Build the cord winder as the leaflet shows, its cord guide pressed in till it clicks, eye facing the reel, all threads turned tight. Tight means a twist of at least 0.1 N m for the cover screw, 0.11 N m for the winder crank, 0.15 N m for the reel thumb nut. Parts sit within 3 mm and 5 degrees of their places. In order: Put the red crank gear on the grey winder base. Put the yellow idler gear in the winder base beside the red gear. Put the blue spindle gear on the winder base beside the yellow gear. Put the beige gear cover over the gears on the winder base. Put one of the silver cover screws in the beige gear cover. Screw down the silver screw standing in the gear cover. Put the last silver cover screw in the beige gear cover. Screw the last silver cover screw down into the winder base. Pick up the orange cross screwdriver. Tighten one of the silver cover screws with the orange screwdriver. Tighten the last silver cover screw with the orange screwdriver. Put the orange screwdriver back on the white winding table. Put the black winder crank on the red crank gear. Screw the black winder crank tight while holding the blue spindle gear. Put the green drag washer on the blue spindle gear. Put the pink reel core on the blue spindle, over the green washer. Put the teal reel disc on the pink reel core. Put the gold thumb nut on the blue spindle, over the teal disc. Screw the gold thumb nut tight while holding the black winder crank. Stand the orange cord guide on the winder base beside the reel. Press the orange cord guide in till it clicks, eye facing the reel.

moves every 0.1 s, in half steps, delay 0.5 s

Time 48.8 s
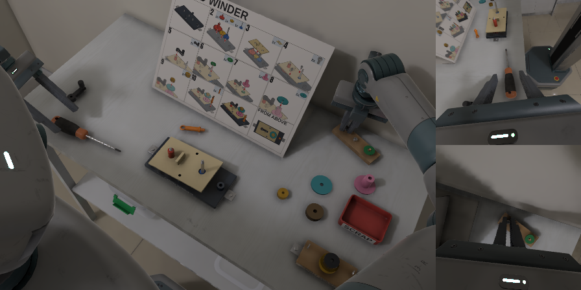C557 R588706396508598519592500461009e594630299 L408699392564572471459500409062e310609361

hold
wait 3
R500498497502500499513
hold
hold
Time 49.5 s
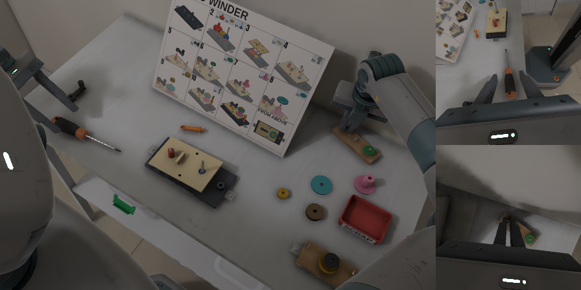C557 R588706396508598519592500461009e594630299 L408698392563572471459500409062e310609361

R500498497500500500500
hold
hold
R499498498500500500497
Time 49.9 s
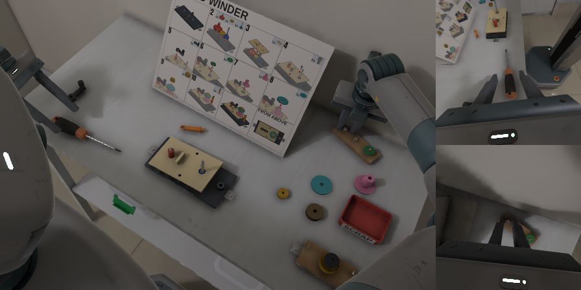C557 R588706396508598519592500461022e594630299 L408698392563572471459500409062e310609361

R497498500500500500494
R496498501
R495498503500500500497
hold
R496498501
R496498501
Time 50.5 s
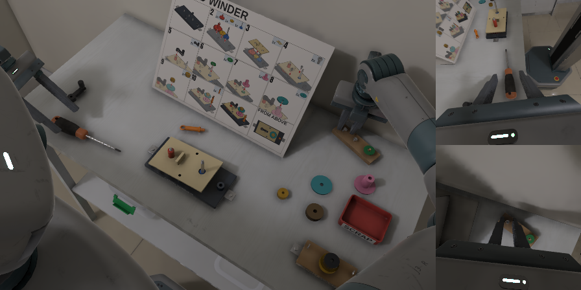C557 R587706396508598519592500461016e594630299 L408698392563572471459500409062e310609361

hold
hold
hold
hold
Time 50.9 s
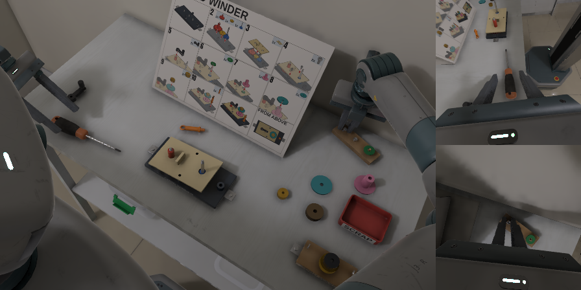C557 R587706397508598519592500461013e594630300 L408698392563572471459500409062e310609361

hold
R503500500
R505500504500500500487
hold
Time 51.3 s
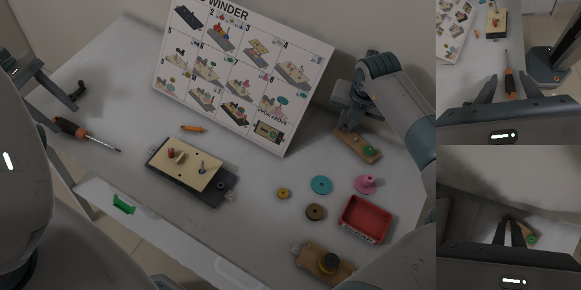C557 R586706397508598519592500461013e594630300 L408698392563572471459500409062e310609361

hold
hold
hold
hold
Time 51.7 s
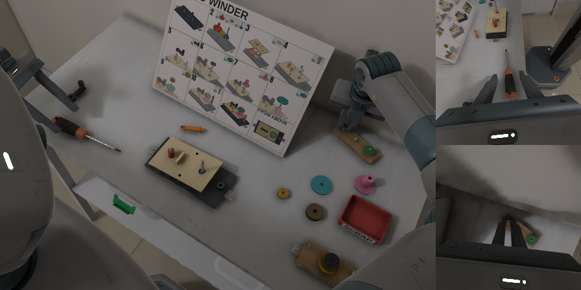C557 R587706397508598519592500461011e593630300 L408698392563572471459500409062e310609361

R503486500
R503472500
R494450487
R478432469502500499500
R455414439503502498500
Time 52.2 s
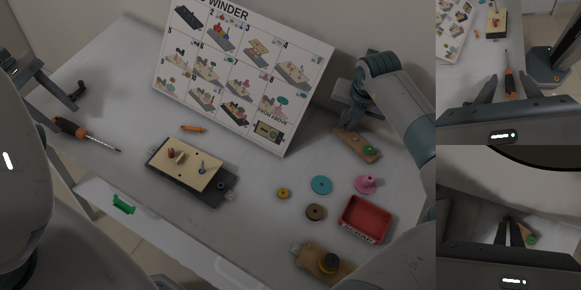C557 R587706398508598519592500461009e593630301 L408698392563572471459500409062e310609361

R433404415504502499500
R416402398504504499500
R405404393504504499500
R395410393506504498500
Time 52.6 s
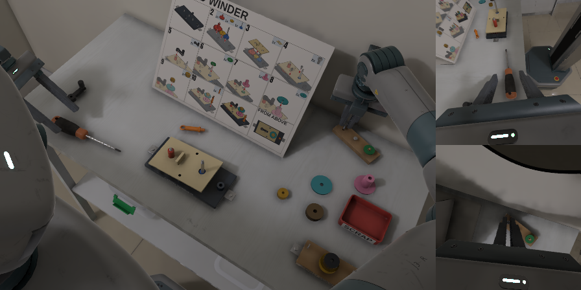C557 R585699396509598520592499461009e595627299 L408698392563572471459500409062e310609361

R388414396508504497500
R378420400509506496500
R371426410511508495500
R359438428513510494500
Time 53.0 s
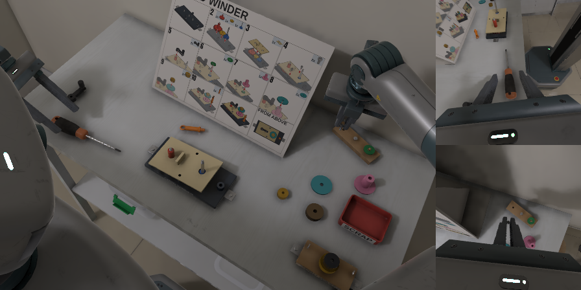C557 R575686383511597523591499459009e601620289 L408698392563572471459500409062e310609361

R348452448516512491500
R340478478518512490500
R337502504520512491500e408484650
R342530533520512491500e386484661
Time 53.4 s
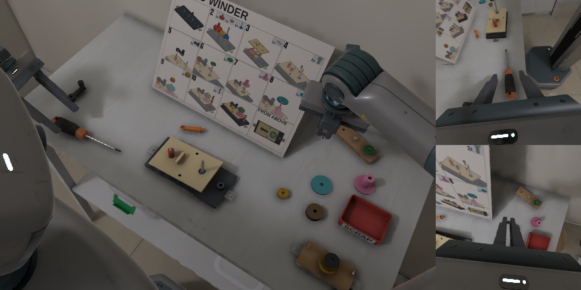C557 R556673368514595528590499457009e603615286 L408698392563572471459500409062e310609361

R350550547519510492500e370474660
R356572549513508494500e365500641 Le502502503
R362584548509504496500
R367596537
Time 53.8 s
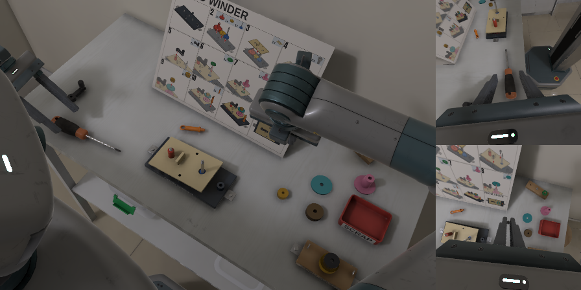C557 R532668363521591535587499451009e594612303 L408698392563572471459500409062e310609361

R378600525
R405592511
R435576502
R464548498
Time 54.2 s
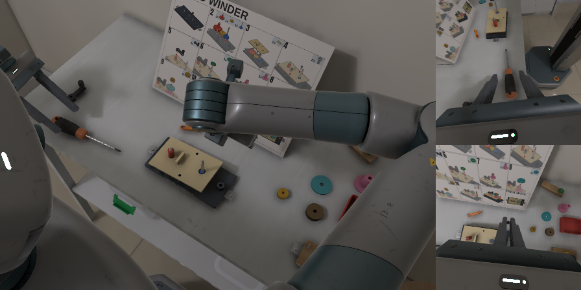C557 R509678370527587541584499446009e574611326 L408698392563572471459500409062e310609361

hold
R495510496
hold
hold
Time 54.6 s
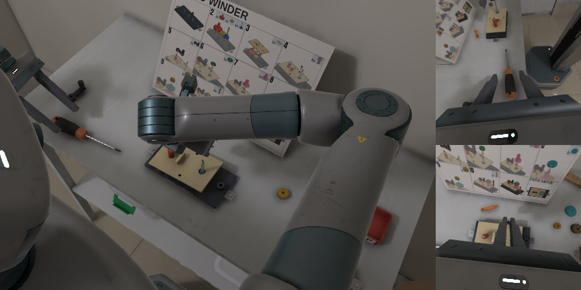C557 R493692374528587541584499446009e558622336 L408698392563572471459500409062e310609361

hold
hold
R499500496503496508500
R499502491508492514500
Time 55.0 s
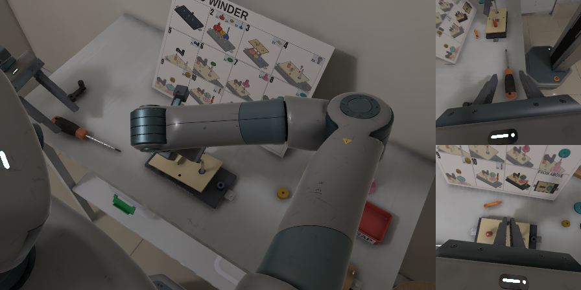C557 R491696374527587542584500446009e556625337 L408698392563572471459500409062e310609361

R500508490509490516500
R501514492506492513500
R501516494
R498518497
hold
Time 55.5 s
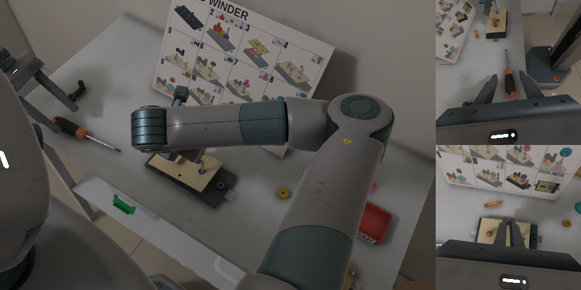C557 R490696373524587543585502447009e558625336 L408698392563572471459500409062e310609361

hold
hold
hold
R500500497500500500510
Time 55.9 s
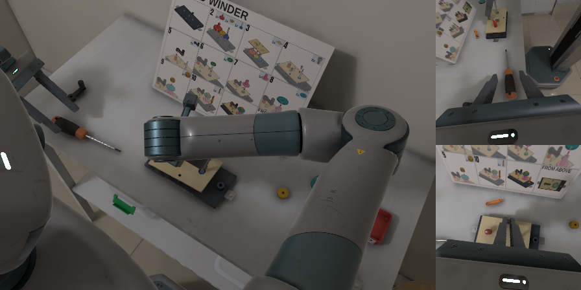C557 R491699373518587546587508451009e562627333 L408698392563572471459500409062e310609361

R502498499500500500508
hold
R502498499
hold
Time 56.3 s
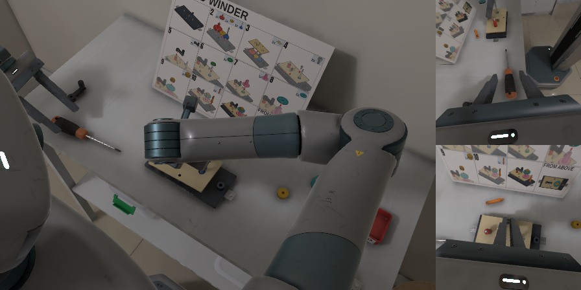C557 R490700373518587546587509451009e562628333 L408698392563572471459500409062e310609361

hold
R500490497498496501500
R498472497496488501500
R496460498488468504500
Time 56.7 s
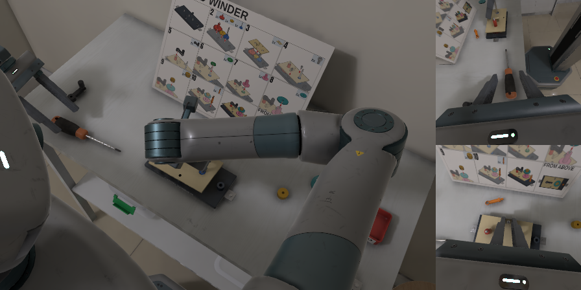C557 R491700373518587546587509451017e562628333 L408698392563572471459500409062e310609361

R493458497476438504500
R492468496468414503504
R494480495461400500500e545416473
R494490495462396498500e524424486
R495498496461394493500 Le502504499
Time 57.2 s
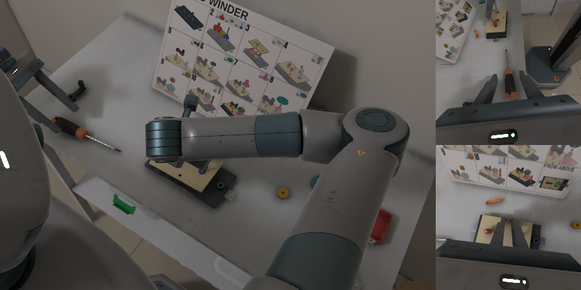C557 R490698373516588546588508454017e564625332 L408698392563572471459500409062e310609361

R499506496462392488500
R502510496465392481500
R505512497470398477500
R504520495477420482500
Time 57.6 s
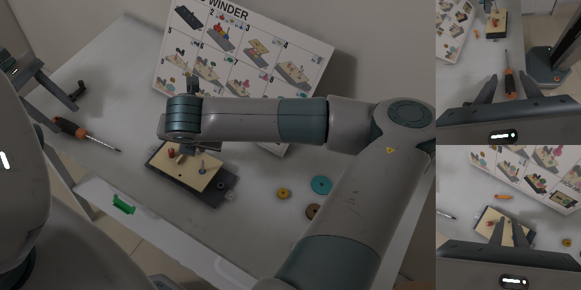C557 R489694372497596529600503502021e571612328 L408698392563572471459500409062e310609361

R504524495486448488500
R504520495493472493500
hold
hold
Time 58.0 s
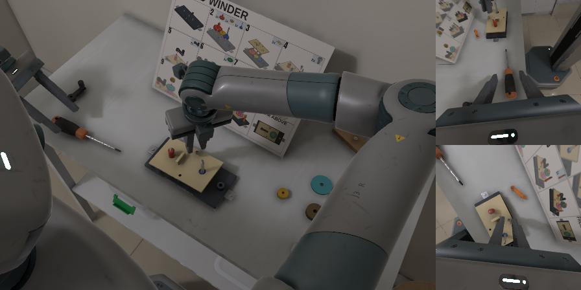C557 R489695372494599509587501550021e567606331 L408698392563572471459500409062e310610361

hold
hold
R503508498502500499500
R504516499502500499478
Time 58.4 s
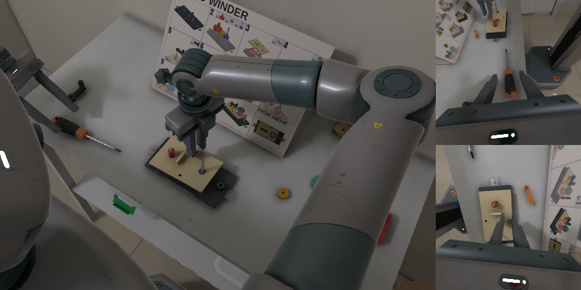C557 R490698372500600500569501573021e562607334 L408698392563572471459500409062e310610361

R504516499
hold
hold
hold
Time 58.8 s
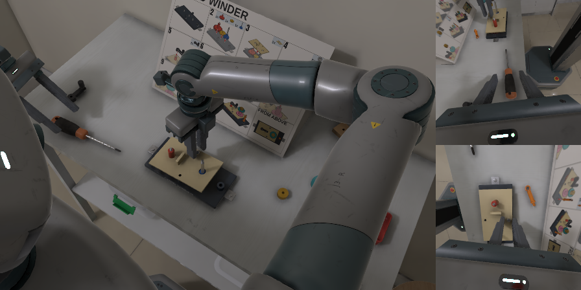C557 R490699372500600500568500573021e562607334 L408698392563572471459500409062e310610361

R503508498
R503508498500508500500
R503508498500546500500
R503508498500588500500
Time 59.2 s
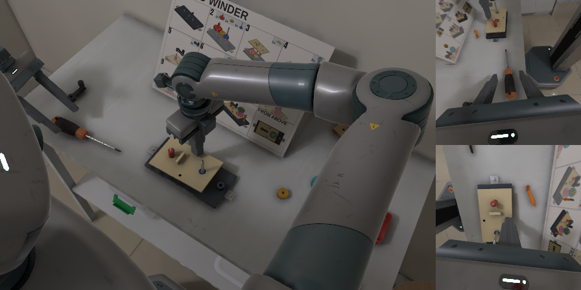C557 R490700372500600500568500573000e562608334 L408698392563572471459500409062e310610361

R503508498500624500500
R503508498502642499500
R503508498502648499500
R503508498502650499500e500512500
R503508498501652502500
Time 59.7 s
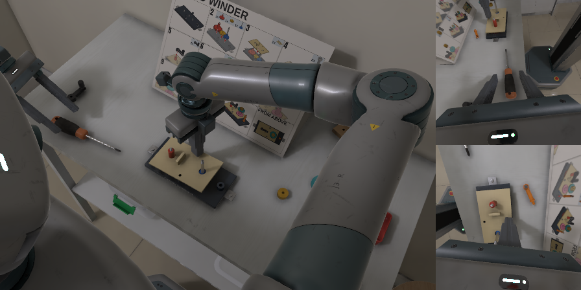C557 R490700372500600500585500553000e563608334 L408698392563572471459500409062e310610361

R503508498501652502500
R504508499500652500500
R504508499500652500500
R504508499500652500500
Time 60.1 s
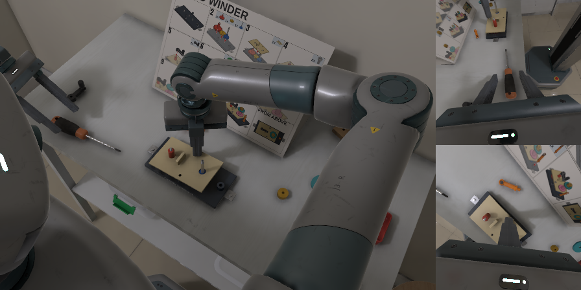C557 R490700372500600500599500488000e563610334 L408698392563572471459500409062e310610361

R504508499500652500500
R504508499500652500500e502514499
R504508499502652499500e502514499
R504508499502652499500
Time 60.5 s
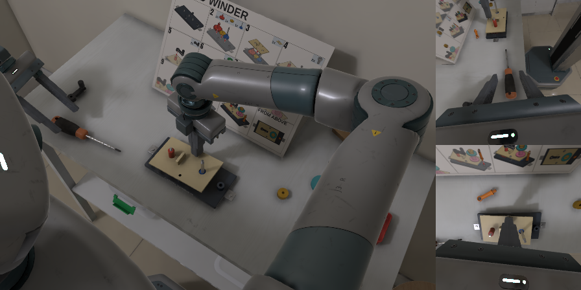C557 R490700372500600500551500414000e563612334 L408698392563572471459500409062e310610361

R504508499502652499500
R503508498500652500500
R503508498500652500500
R503508498500652500500
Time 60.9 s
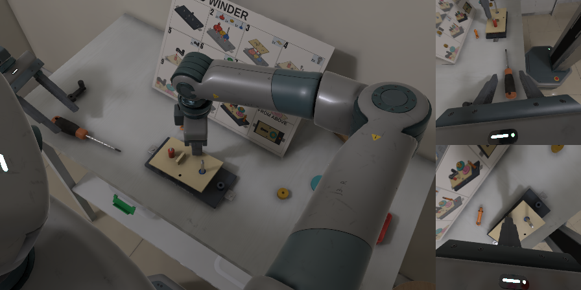C557 R490700372500600500473500404000e564614333 L408698392563572471459500409062e310610361

R503508498500652500500
R503508498500652500500
R503508498500652500500e500518497
R503508498500652500500e496522498
